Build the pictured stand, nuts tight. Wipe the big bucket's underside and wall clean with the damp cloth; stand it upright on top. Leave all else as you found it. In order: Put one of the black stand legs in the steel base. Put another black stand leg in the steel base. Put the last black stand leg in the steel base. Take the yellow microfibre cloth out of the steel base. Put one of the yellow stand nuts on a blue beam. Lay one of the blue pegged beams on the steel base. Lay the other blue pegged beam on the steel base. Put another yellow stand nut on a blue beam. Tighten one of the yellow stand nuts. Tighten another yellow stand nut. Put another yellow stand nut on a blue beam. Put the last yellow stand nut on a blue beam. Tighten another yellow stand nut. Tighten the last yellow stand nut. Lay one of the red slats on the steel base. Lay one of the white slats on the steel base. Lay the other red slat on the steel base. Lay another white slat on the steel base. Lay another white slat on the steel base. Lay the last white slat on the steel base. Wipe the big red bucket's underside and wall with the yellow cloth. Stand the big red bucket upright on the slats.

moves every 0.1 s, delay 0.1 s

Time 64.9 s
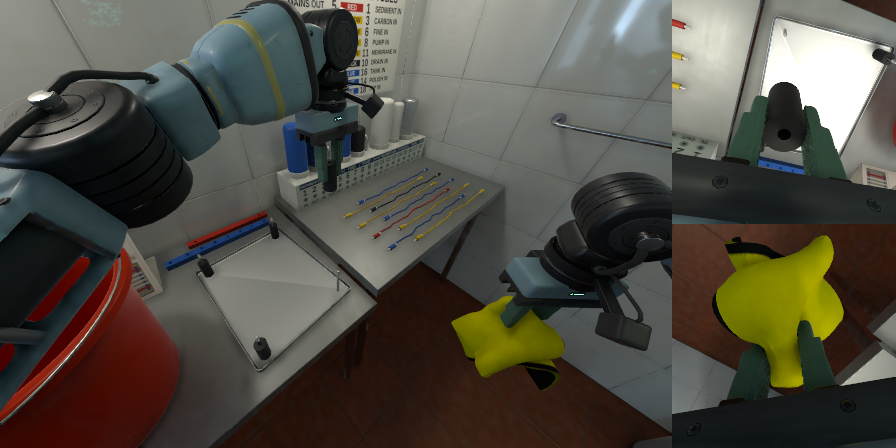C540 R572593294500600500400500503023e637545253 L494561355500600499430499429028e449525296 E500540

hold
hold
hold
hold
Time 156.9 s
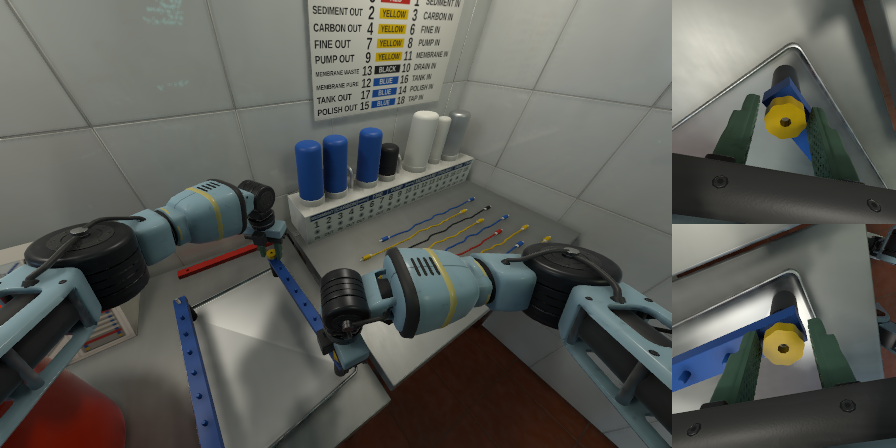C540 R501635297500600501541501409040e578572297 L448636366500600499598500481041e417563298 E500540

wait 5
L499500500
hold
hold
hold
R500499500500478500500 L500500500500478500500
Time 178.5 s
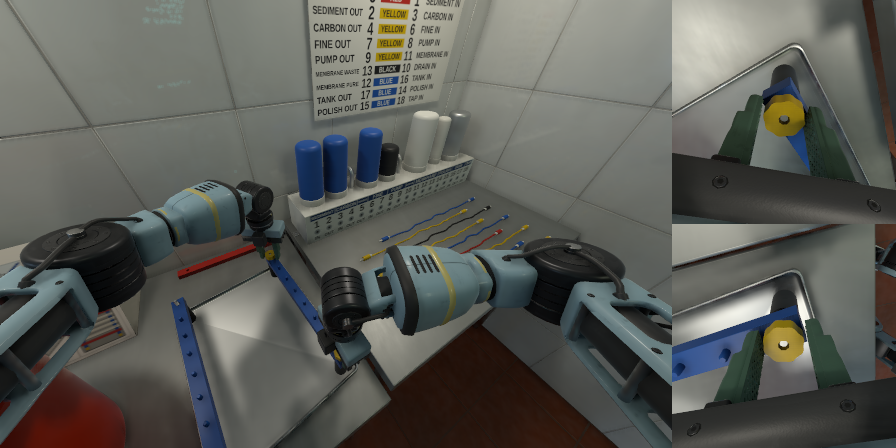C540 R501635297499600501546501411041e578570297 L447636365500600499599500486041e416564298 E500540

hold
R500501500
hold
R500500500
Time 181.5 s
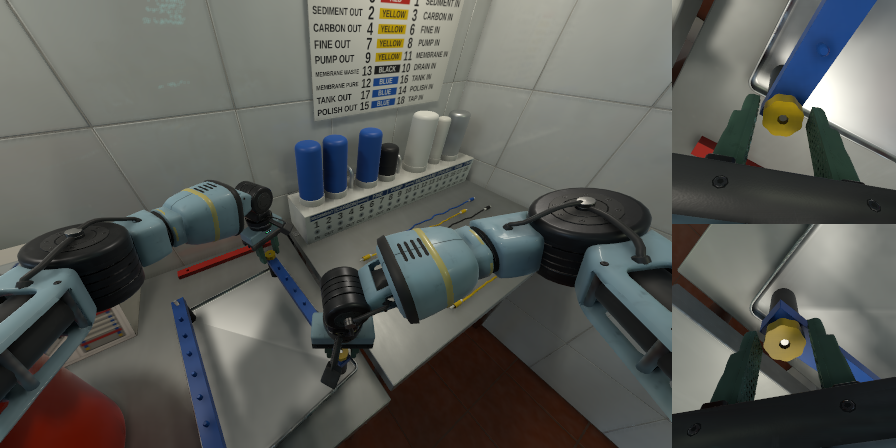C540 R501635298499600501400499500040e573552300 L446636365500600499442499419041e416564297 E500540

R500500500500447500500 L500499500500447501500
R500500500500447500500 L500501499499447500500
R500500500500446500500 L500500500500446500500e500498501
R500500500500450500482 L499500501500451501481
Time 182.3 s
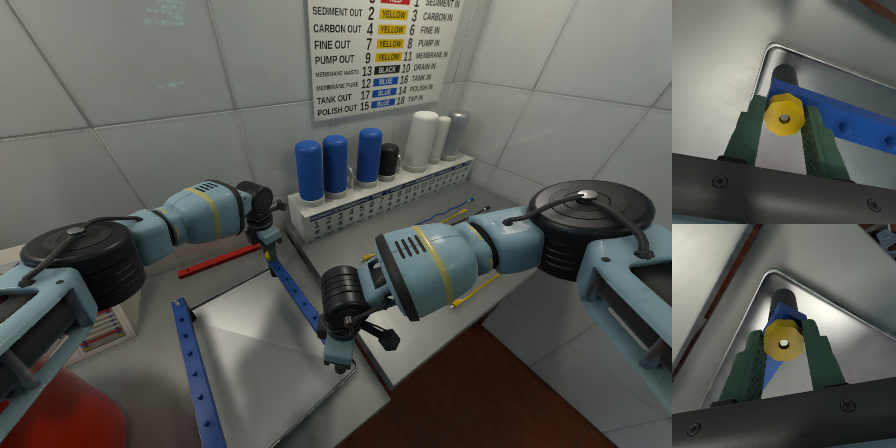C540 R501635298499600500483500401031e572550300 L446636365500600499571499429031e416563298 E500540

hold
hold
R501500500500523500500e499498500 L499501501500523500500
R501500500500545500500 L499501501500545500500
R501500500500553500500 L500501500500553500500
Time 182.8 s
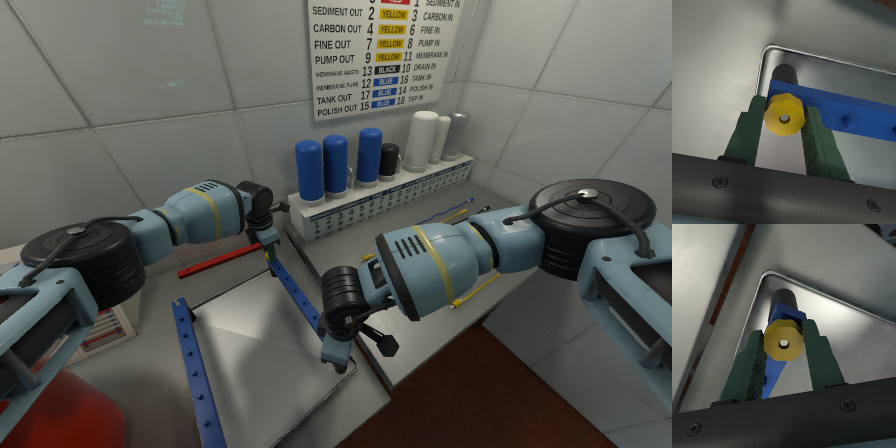C540 R501635298499600500471500404031e572549300 L446636366500600499561499420031e417563298 E500540

R501500500500554500500 L500501500500554499500e499498500
R501500500500554500500 L500501500500553499500
R501500500500555500500e501504500 L500501500500553500500
R501500500499554500500 L500501500500553500500
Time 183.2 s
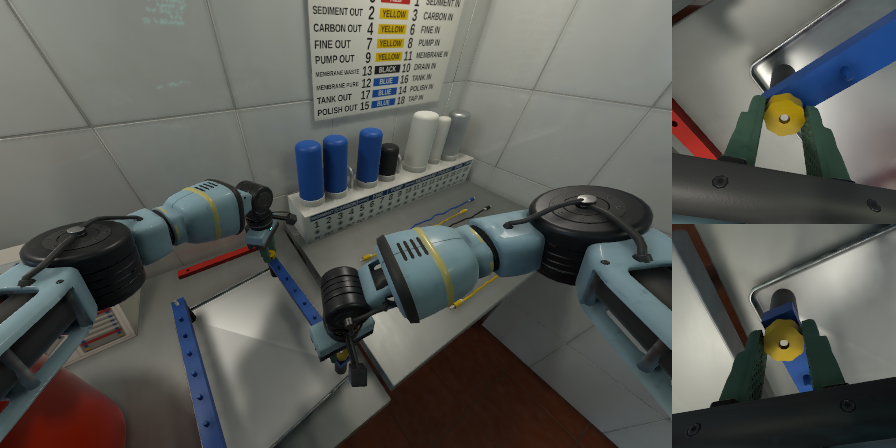C540 R501635298499600501411500455031e573551300 L446636366500600499484499401031e417563298 E500540

R501500500499554500500 L500501499500554500500
R501500500500554500500 L500501499500553499500e498499499
R501500500500555500500 L500501499500553499500
R501500500500554500500e502504499 L499501499500553500500
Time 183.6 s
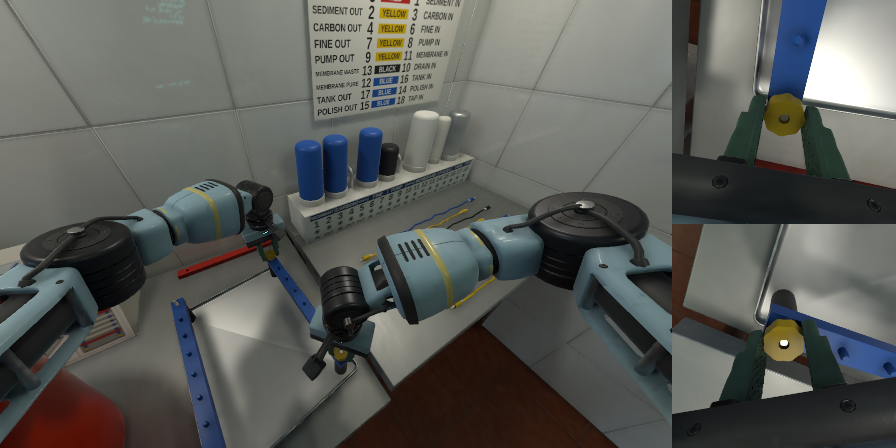C540 R501635297499600501410499543031e573553300 L446636366500600499412499452031e417563298 E500540

R501500500500554500500 L499501499500553500500
R501500500500555500500 L499501498500553499500
R501500500500554500500 L499501498500553499500
R500500500500554501500e503505499 L498500498500553500500e498499500
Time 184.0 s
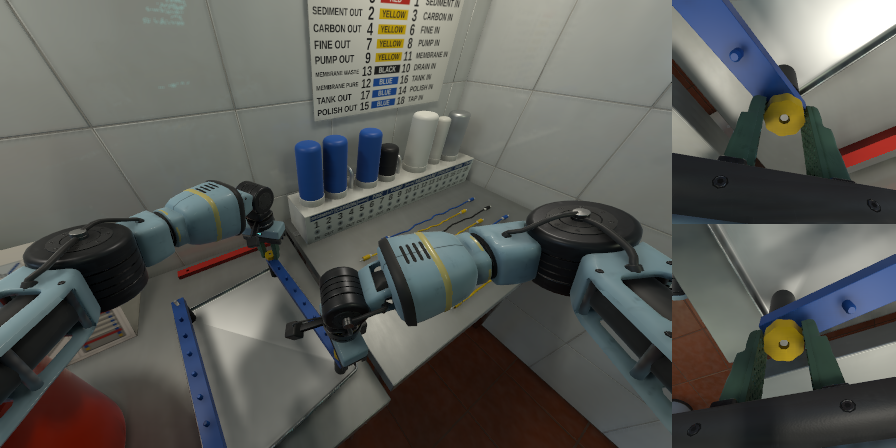C540 R501635298500600501469499595031e574556300 L447636366500600499405500530031e417564298 E500540

R500500500500554501500 L498500498500553500500
R501500500500554500500 L498500499500553500500
R501500500499554500500 L498500499500554500500e499499501
R500500500499554500500 L498500499500554500500
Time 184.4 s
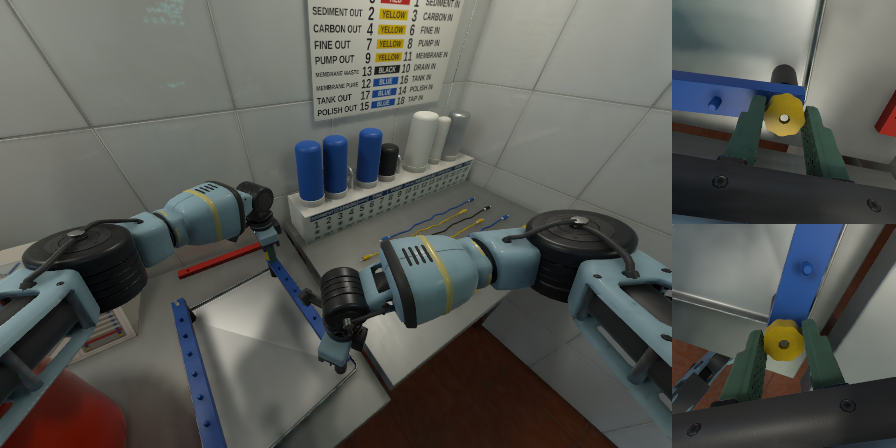C540 R501635298499600501548499588031e575559299 L447637366500600500456500590031e416564297 E500540

R500500500500553500500e502506499 L498500499500553500500
R500500500500554500500 L498500500500553500500
R500500500500553500500 L498500500500553500500
R500500500500553501500 L498500500500553500500e500499500
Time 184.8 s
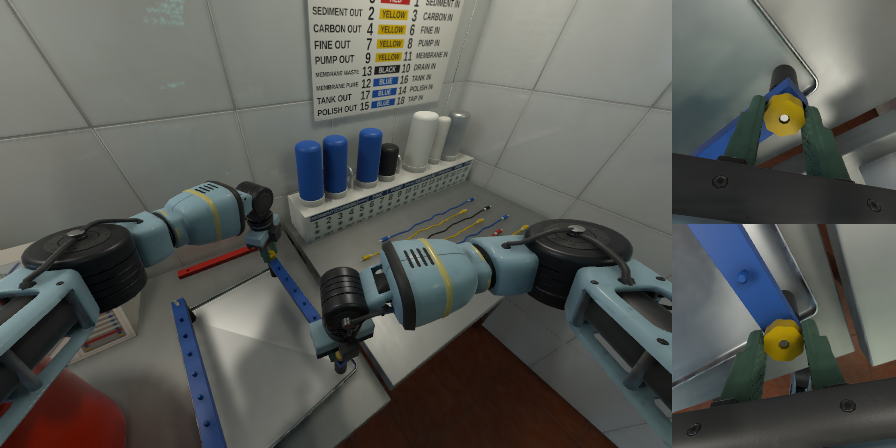C540 R501635298500600501597500526031e576563299 L447637366500600499535501594031e416564298 E500540

R500500500500553501500 L498500500500553500500
R500500500500553501500e503507498 L498500501500553500500
R500500500500553501500 L499500500500554500500
R500500500500553501500 L500500499500554500500
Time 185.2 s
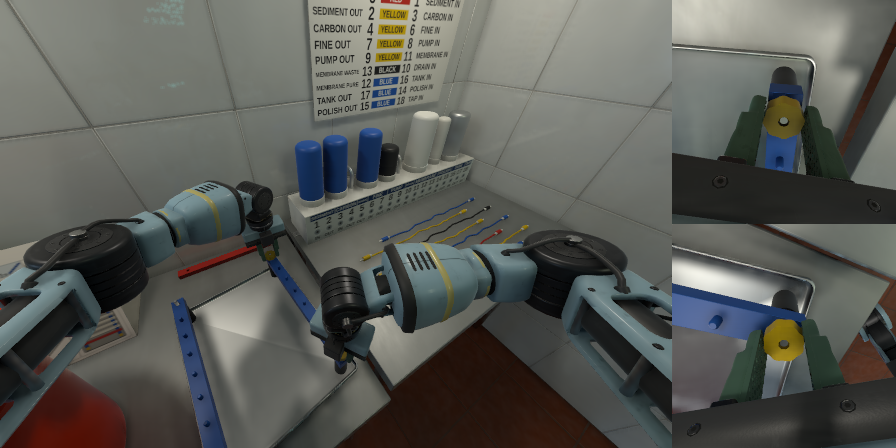C540 R501635298500600501590501457031e577567298 L446637366500600499587501549031e417564298 E500540

R500500500500550501510 L499500499500551500500e498498500
R500500500500532500500 L499500500500533500500
R500500500500513500500
L499500500
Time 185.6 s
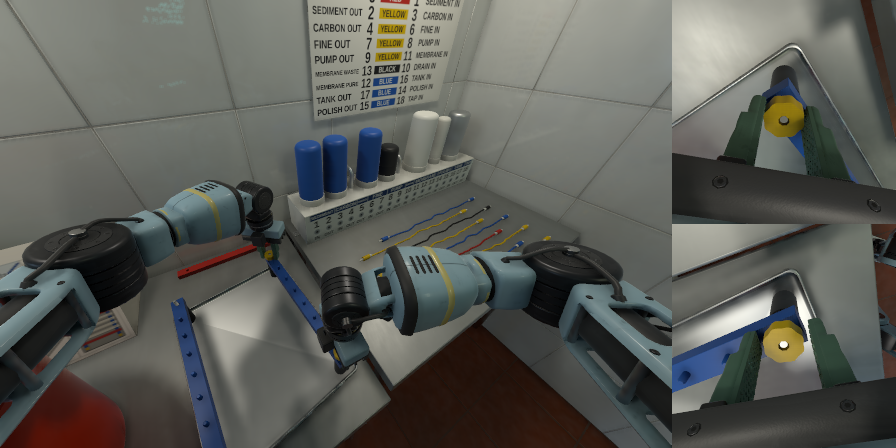C540 R501635298500600501542501409041e578571297 L446636365500600498599500484031e417564298 E500540

hold
hold
R500500500500477500500e500492502 L499500500500500500510
R500500500500454500500
R499500500500446500500
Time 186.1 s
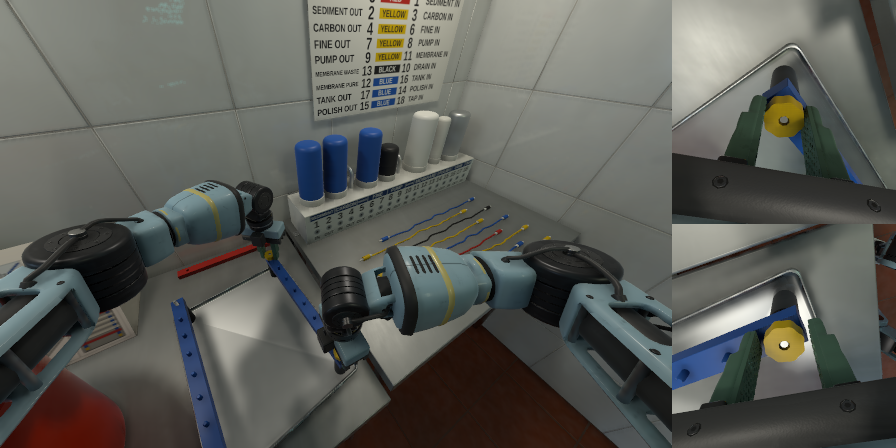C540 R501635298499600501545501411041e578570297 L446636365500600499599500483031e417564298 E500540

R500500501500446500500
R500500501500446500500e498488502
R500500500500447500500
R500500500500446500500 L500500500501495500500
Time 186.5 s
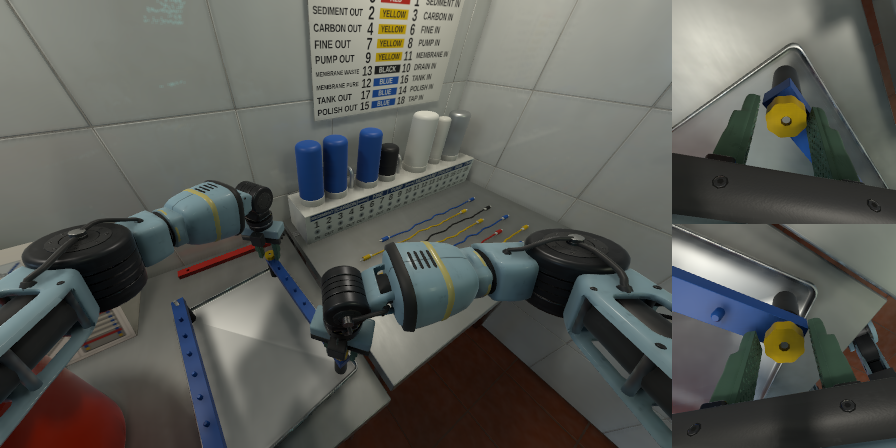C540 R501635298499600501596501471041e577565298 L446636365500600498599500483041e417564298 E500540

R500500500500446500500 L499501499500490500500
R500500500501446500500e498490502 L499500500500488500500
R500500500501446500500 L500500500500487500500
R500500500500446500500 L500500500500487500500
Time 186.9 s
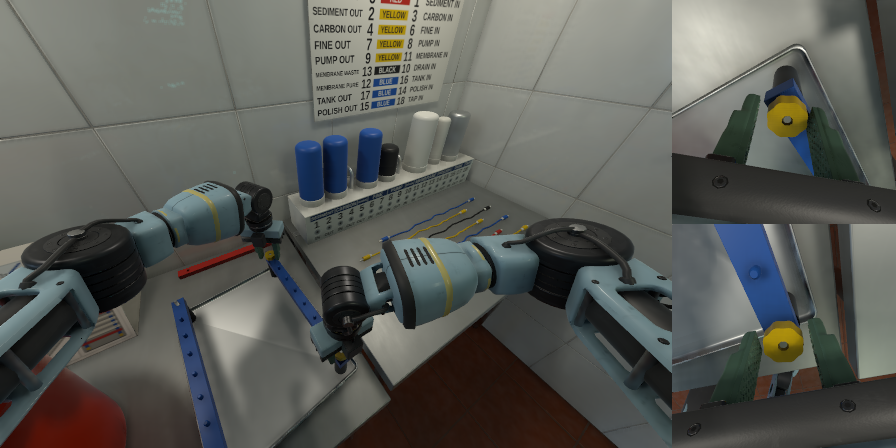C540 R501636298499600501586500551041e576562299 L446637366500600499600500493041e416564298 E500540

R500500500500446500500 L500500500500488500500
R501500500500446500500e497490502 L500500500500488500500
R500500500500446500500 L500499500500488500500
R500499500500446500500 L500499500500487500500
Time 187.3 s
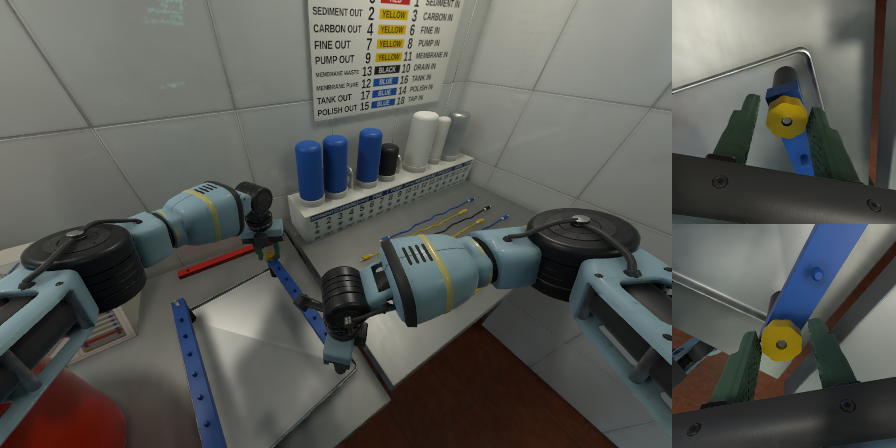C540 R501635298499600501511499599041e575558299 L446637365500600499599500514041e416564297 E500540

R500499500500450500481 L500499501500487500500
R500500500500468500500 L500501500500488500500
R500500500500488500500 L500501500500488500500
L500500500500488500500
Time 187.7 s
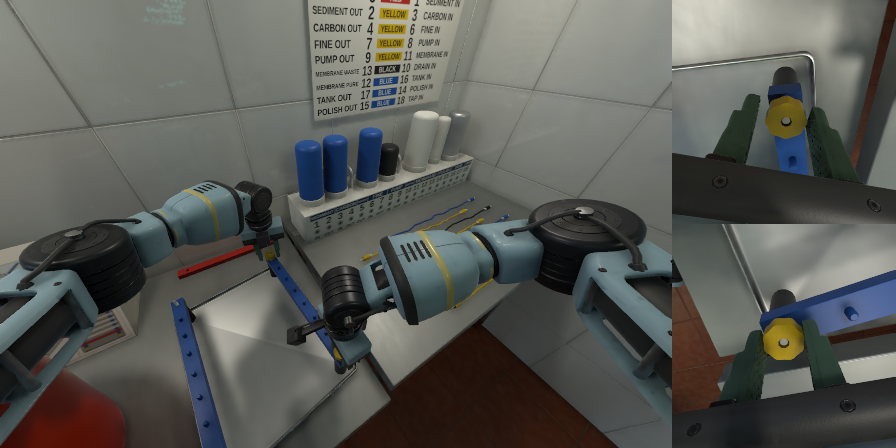C540 R501635298499600500448499585032e574556300 L446636366500600499595500531041e416564297 E500540

L500500500500488500500e501496500
L500500500500488500500
L500499500500488500481
L500501499500492500500
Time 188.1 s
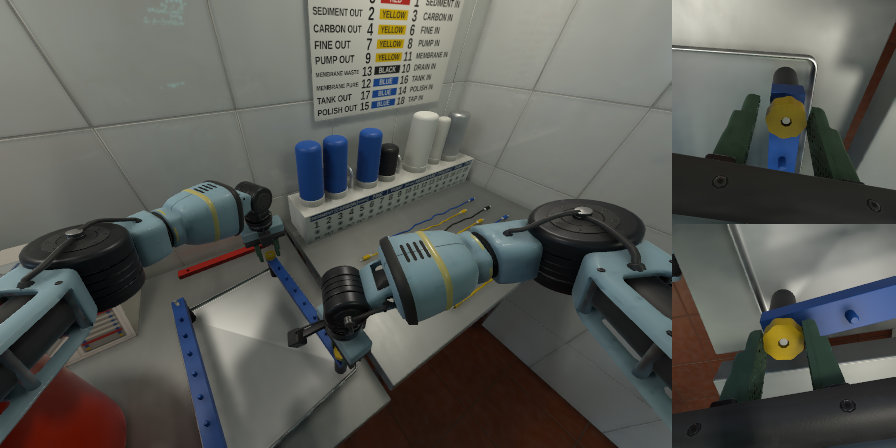C540 R501636298499600500444499583031e574556300 L446636366500600499586500550041e416564298 E500540

L499501500500496500500
hold
hold
R500500501500522500500 L499501500499502501500
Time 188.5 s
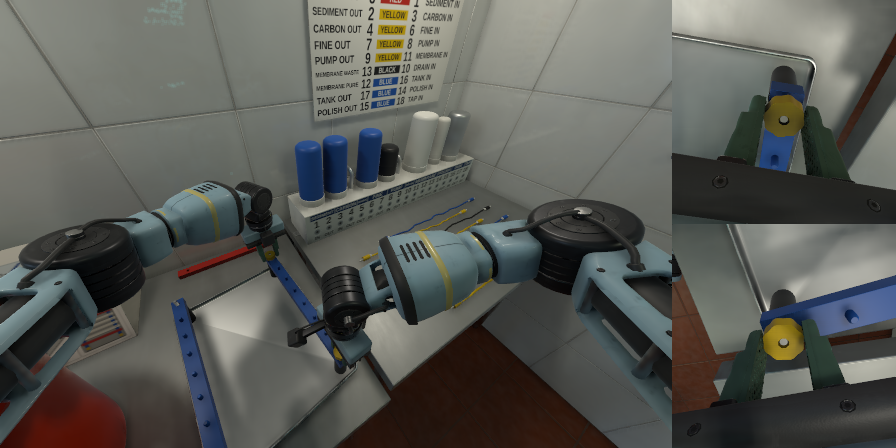C540 R501635298499600500444499583031e574556300 L446637366500600500582500557031e416564298 E500540

R500500501500545500500 L499501500499505501500
R500500501500553500500e501505500 L499501500500507500500
R500500501500554500500 L499501500500508500500
R500500501500555500500 L499501499500509500500
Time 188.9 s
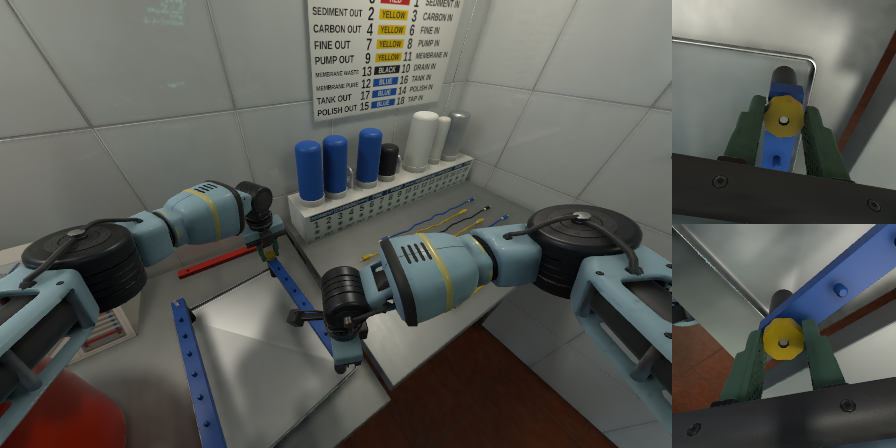C540 R501635298499600500484499599031e575558300 L446636366500600499584501554031e416564298 E500540

R500500501500555500500 L499501499500509501500
R500500502500554500500e501506499 L499501499500508501500
R500500502500555500500 L499501499499508500500
R500500502500555500500 L499501499499508500500
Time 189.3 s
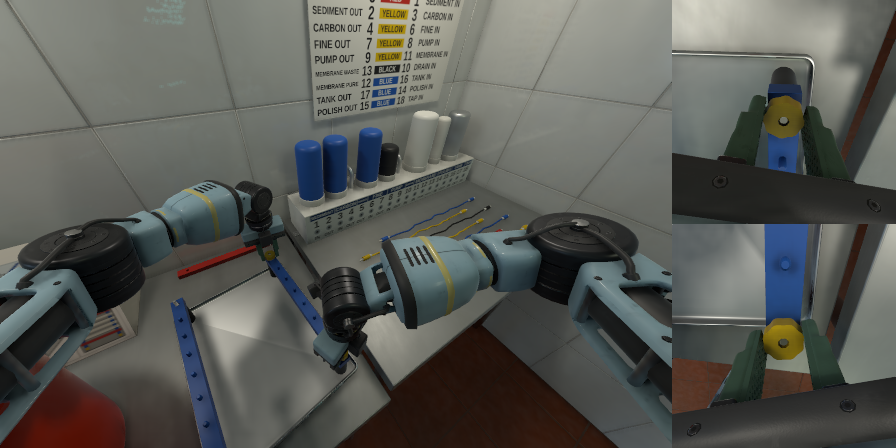C540 R501635298499600501569500573031e576561299 L446636366500600500590500543031e416564297 E500540

R500500502500555500500 L499501499500508500500
R500500502500556501500e503507498 L499501499500509500500
R501500502500556500500 L499501499500508500500
R501500500500555500500 L499501499500508500500
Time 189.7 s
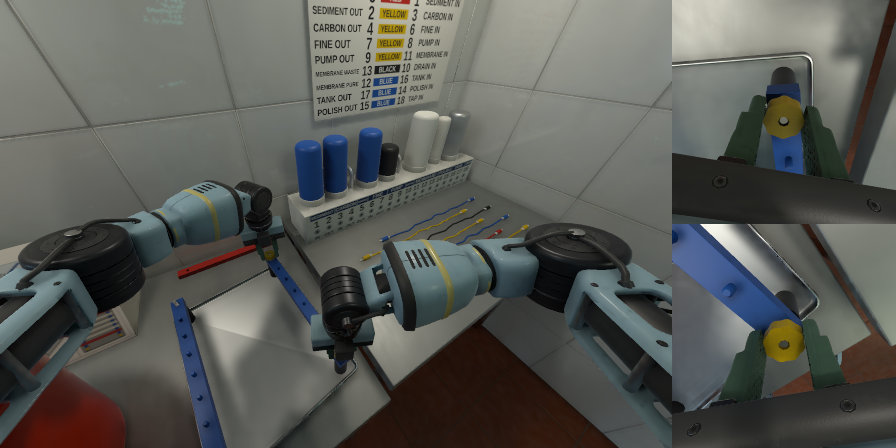C540 R501635298499600501600501499031e576564298 L446636366500600499594500533031e416564297 E500540

R500500500500552500500 L499500499499508501500
R500500499499533500500
R500500500500513501500 L499500499500503500500
hold
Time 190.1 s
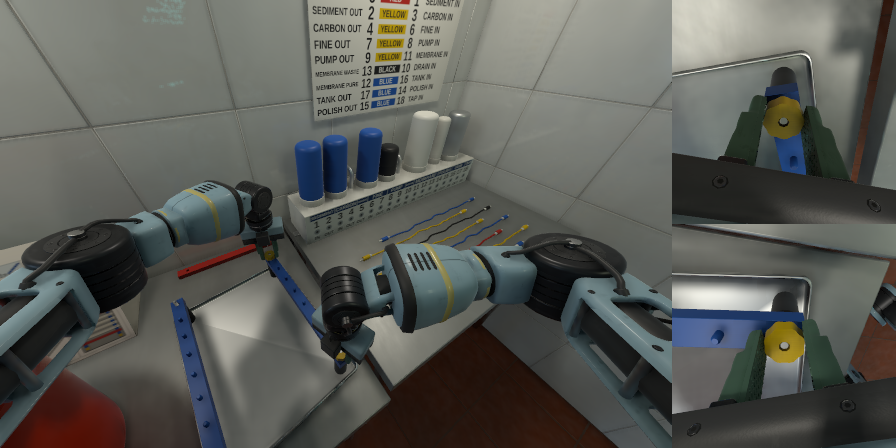C540 R501635298500600501578501437031e577568297 L446636366500600499597500526030e416564297 E500540

R499500499500500500500
R499500499500504500500
R499500499500522500500e500501500
R499500500500538500500
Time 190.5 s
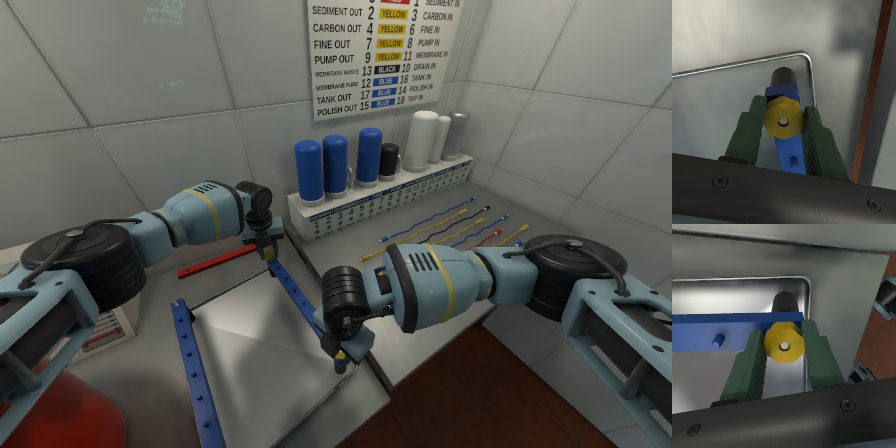C540 R501635298499600501575501433031e577569297 L446636366500600499597500525030e416564297 E500540

R500500501500529500500
R499500501500512501500
hold
hold
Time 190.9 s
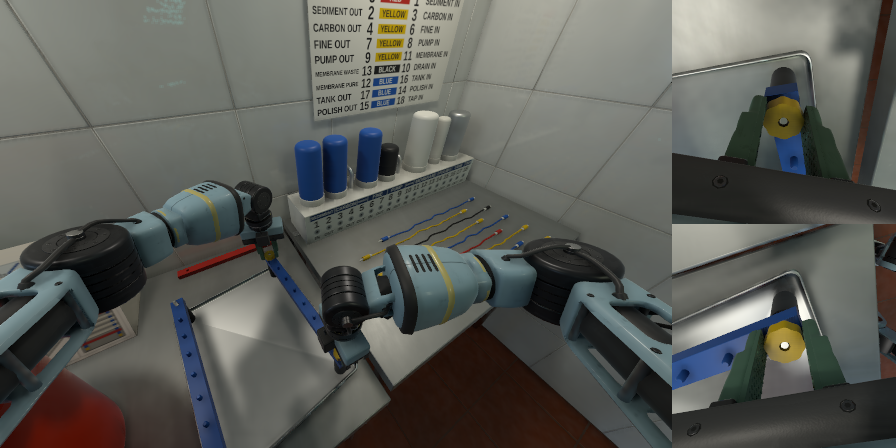C540 R501635298500600500546501411031e578570297 L446636366500600499597500525030e416564297 E500540

R499500500500500500511 L499500498500501500512
hold
R499500500
L501500501500501500500
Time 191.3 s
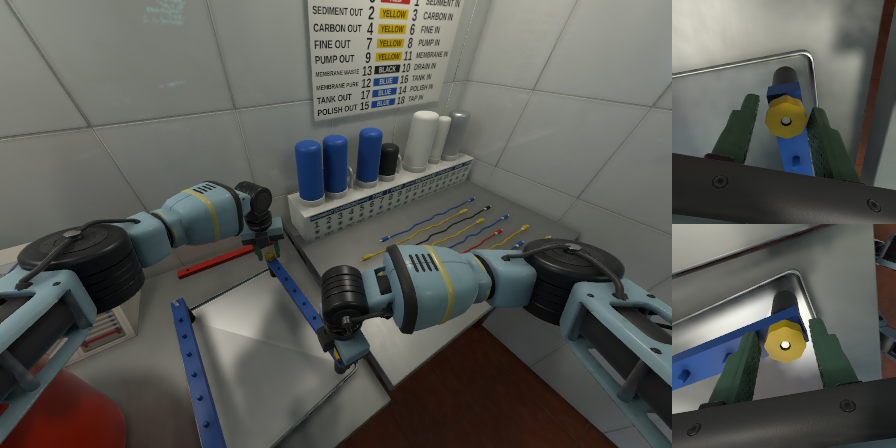C540 R501635298500600500546501411042e578570297 L446636365500600499597500525042e415564297 E500540

L501500501
hold
hold
hold
R501497500 L500497499
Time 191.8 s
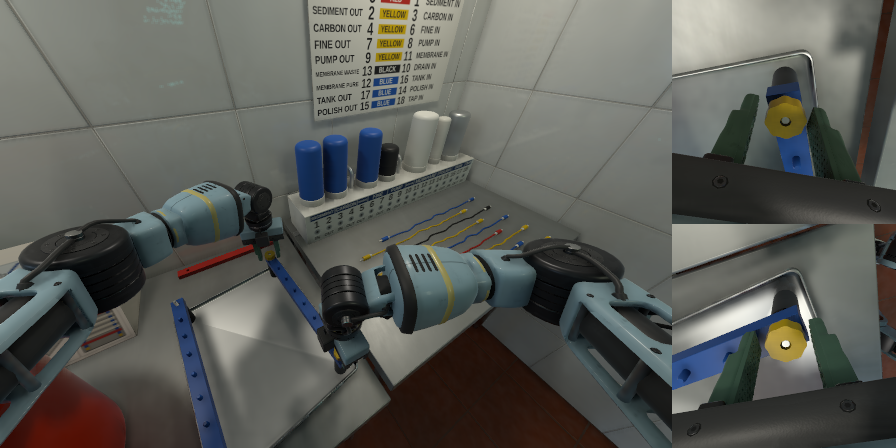C540 R501635298499600500545501411042e578570297 L446636365500600499597500524042e416564297 E500540

R504483500 L499482497
R509467500 L497464493500500500540e482478498
R519460500 L494455484500500500540e472471494
R528460499 L492455476499500500540
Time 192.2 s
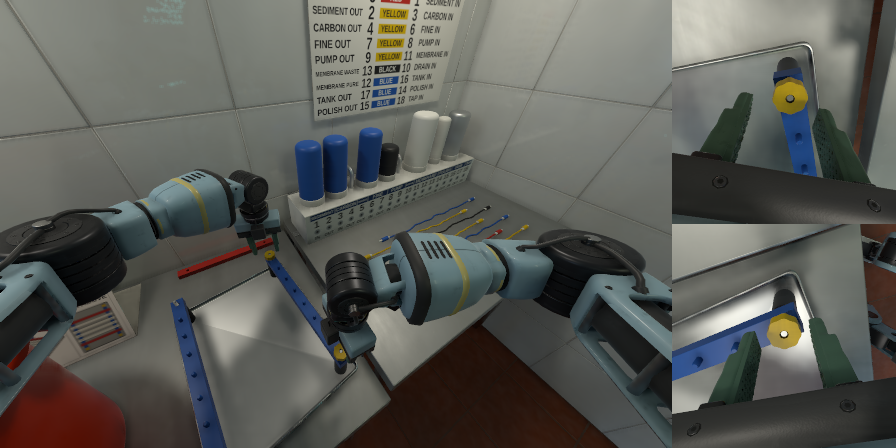C540 R504626298499600501546501411042e580566297 L445626363500600500597500524059e411559297 E500540

R531461500 L491454473499500500540
R532461500 L492454473500500500527
R532460500 L491454474
R531460500 L491454473499500500500e477475485
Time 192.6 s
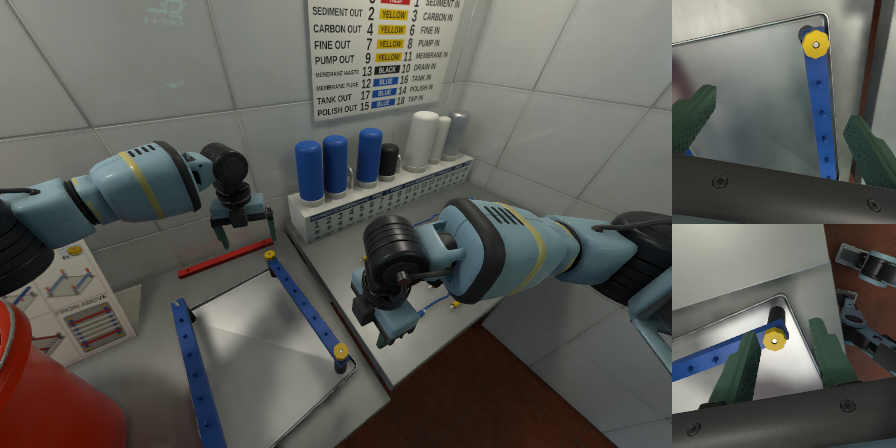C540 R518608298499600501546501411042e593556294 L441606352500600500597500524108e397549291 E500540

R531461500 L491454473
R532460500e528476483 L491454473
R532461500 L491455474
R532460500 L491454474
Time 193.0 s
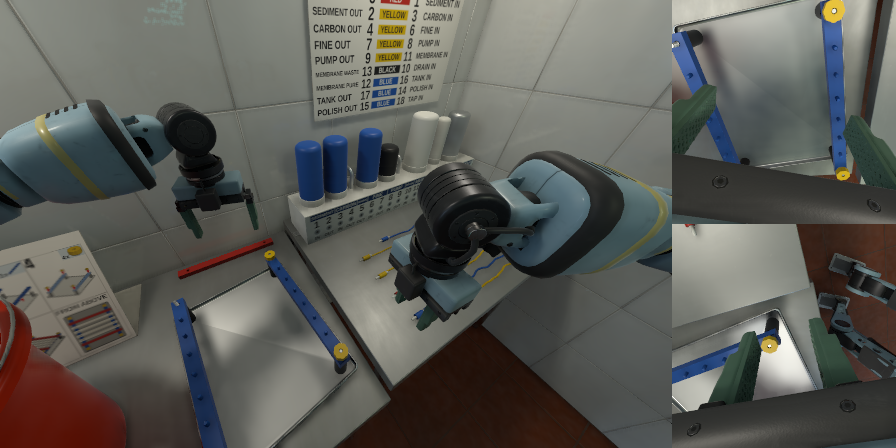C540 R532590298499600501546501411042e606547288 L437586340500600500597500524108e387539284 E500540

R531461500 L491454474
R531461500e521477478 L492455474e490481486
R532461500e520474476 L493461478e492482488
R531461500e517479477 L494470483e495486490
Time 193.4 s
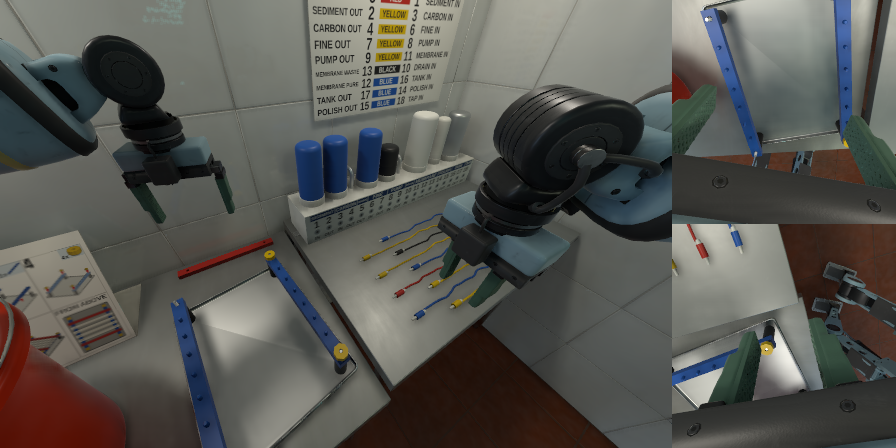C540 R546572298499600501546501411042e617537278 L434566329500600500597500524108e381531278 E500540

R525468500e513481480 L497484491e498493495
R520475501e508484484 L499495497
R511486501
hold
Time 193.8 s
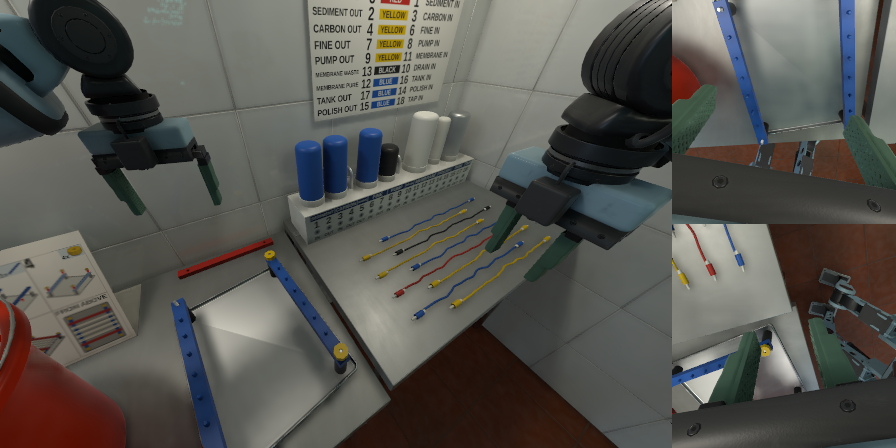C540 R556559298499600501546501411042e624529269 L432560325500600499597501524108e380527275 E500540

hold
R500500500
B499501500
B497503501
B492506503
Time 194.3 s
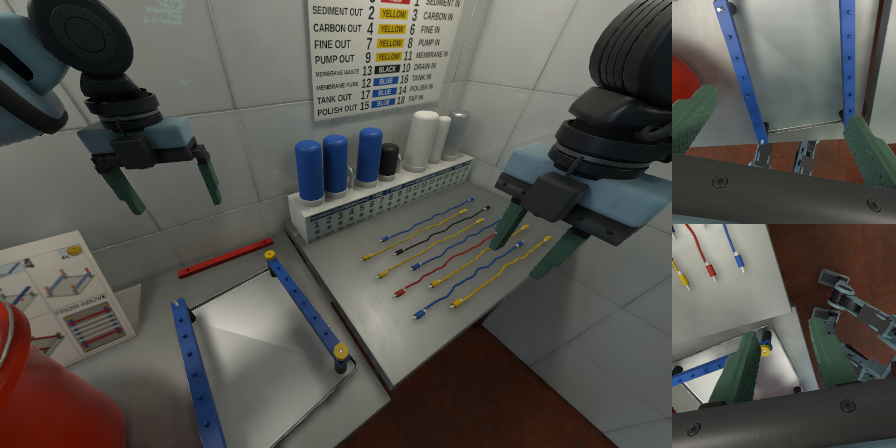C540 R556559298499600500546501411042e624529268 L432560325500600499597501524108e380527275 E500540

B487511505
B481516507
B477521509
B472525511
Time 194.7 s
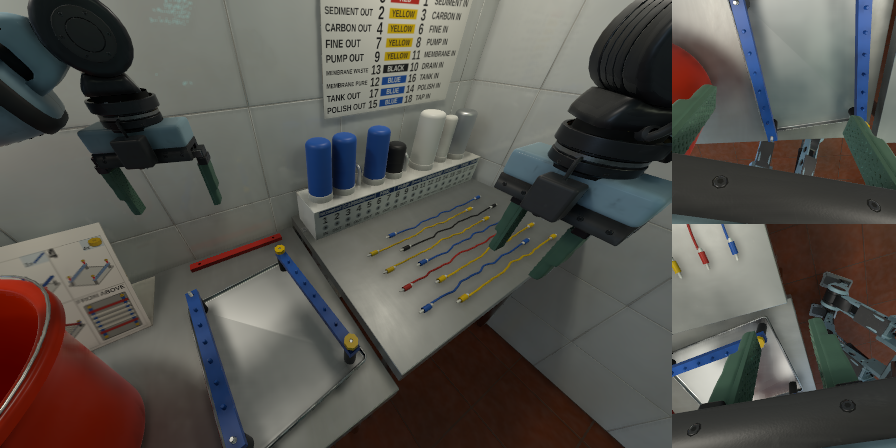C540 R556559298499600500546501411042e625529269 L432560325500600499597501524108e381527276 E500540

B468528513
B465530514
B462532515
B460534515
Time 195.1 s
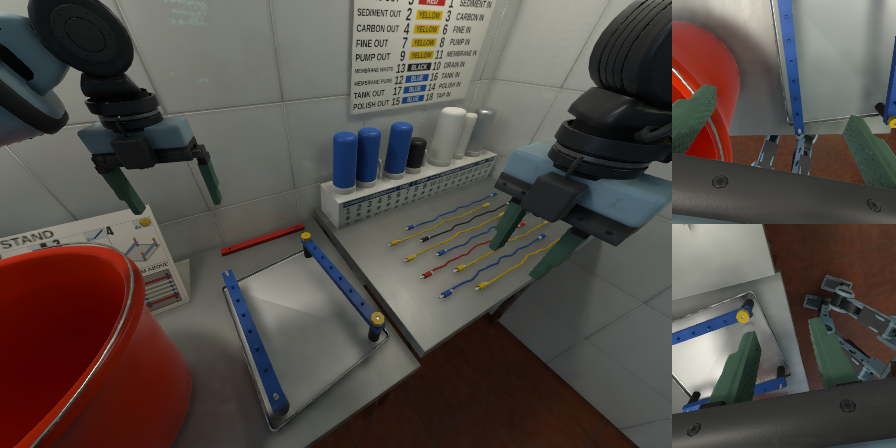C540 R556559298499600500546501411042e626529270 L432560325500600499597501524108e382527278 E500540

B459535515
B458536516
B458536517
B459535516
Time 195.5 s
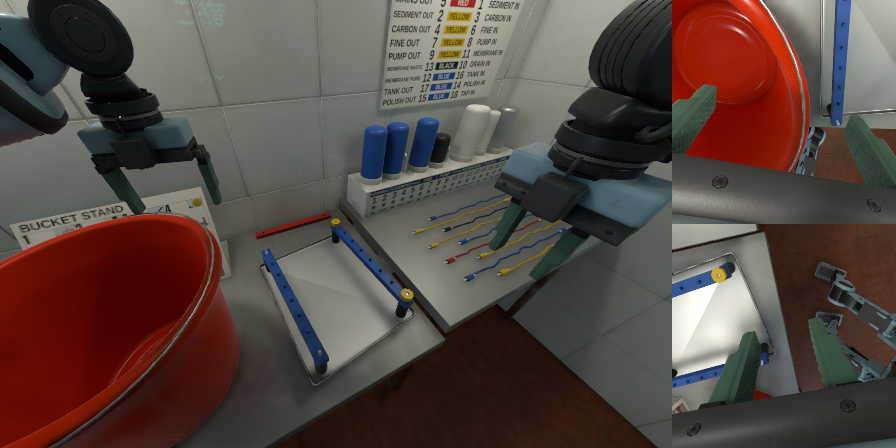C540 R556559298499600500546501411042e626529270 L432560325500600499597500524108e382527278 E500540

B460535515
B463532514
B467529513
B470526512
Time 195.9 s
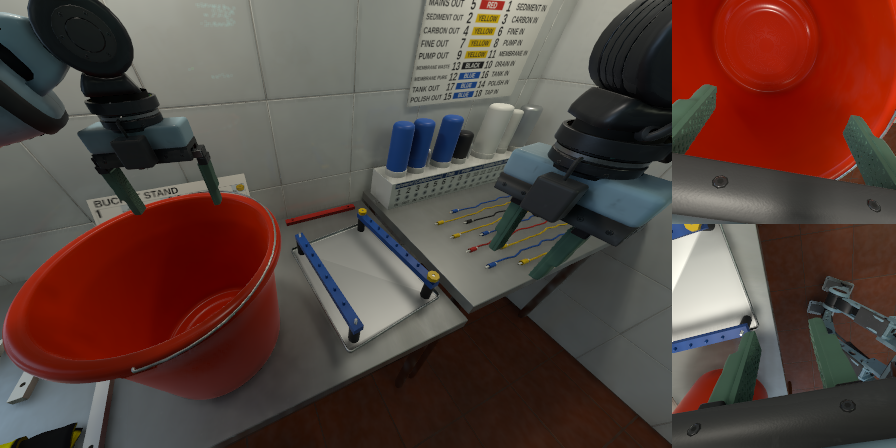C540 R556559298499600501546501411042e626529270 L433560325500600499597500524108e382527278 E500540

B473523511
B478519509
B483515506
B488511504
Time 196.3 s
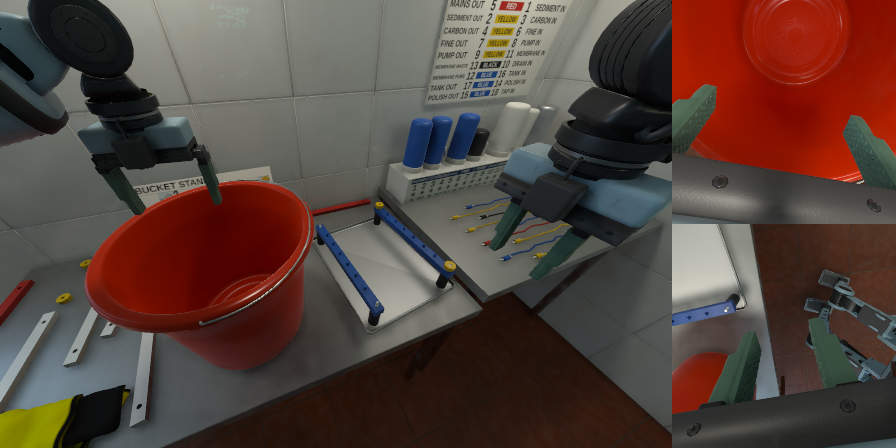C540 R556559298499600501546501411042e624529269 L433560325500600499597500524108e380527275 E500540

B494506503
hold
B501502500
B503506501
